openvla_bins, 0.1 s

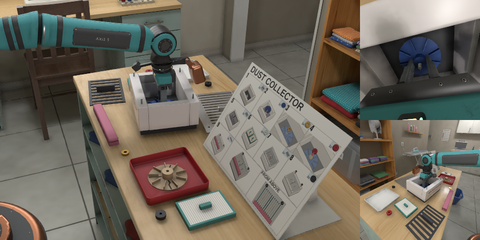R -61 -66 1447, 0 84 54, -21 -53 82, 30. Camera 775, 1 -84 -54

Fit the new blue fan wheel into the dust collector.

128 128 128 128 128 128 110
